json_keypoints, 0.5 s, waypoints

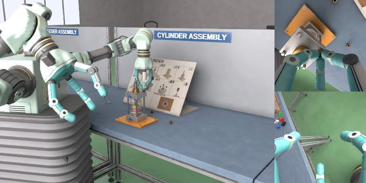R 445 -481 307, 65 -11 -75, -74 13 -66, 86, tips 0 -51 147, 45 25 147, -45 25 147. L 442 269 173, 0 0 -100, 72 69 0, 6, tips 0 11 146, 9 -6 147, -9 -5 146. Base. Camera 695 -1114 504, -20 95 -24, 98 20 -2
{"right": {"points": [366.3, -467.1, 396.9, 484.0, -487.4, 342.5, 405.8, -473.9, 272.0], "thumb": [0.0, -50.8, 146.5], "index": [44.7, 25.2, 147.0], "middle": [-44.6, 25.3, 146.9]}, "left": {"points": [442.1, 268.3, 292.7, 451.0, 277.5, 172.7, 432.2, 259.6, 172.8], "thumb": [0.0, 11.2, 146.3], "index": [9.3, -5.7, 146.7], "middle": [-9.5, -5.2, 146.4]}, "base": [0.0, 0.0, 0.000]}

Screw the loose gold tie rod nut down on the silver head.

{"right": {"points": [366.4, -467.2, 396.7, 484.2, -487.6, 342.5, 405.9, -474.1, 271.7], "thumb": [0.0, -51.3, 146.7], "index": [44.5, 25.0, 147.0], "middle": [-45.2, 25.3, 147.0]}, "left": {"points": [442.6, 267.9, 282.7, 451.4, 264.8, 162.6, 432.6, 271.7, 162.8], "index": [9.3, -5.0, 146.7], "middle": [-9.5, -4.9, 146.5]}, "base": [-0.1, 0.1, 0.000]}
